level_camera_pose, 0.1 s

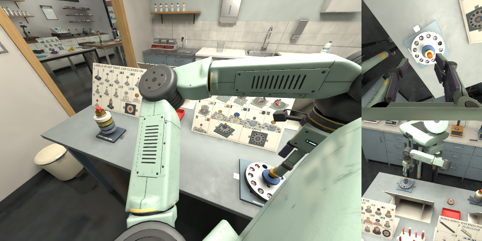R 295 310 183, 0 100 0, 76 0 65, 62. Base. Head -34 40. Camera 492, 0 64 76, 100 0 0
R574578296500600500576500565062 B500500500 E500500

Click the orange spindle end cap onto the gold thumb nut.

R566575291500600500576500564062
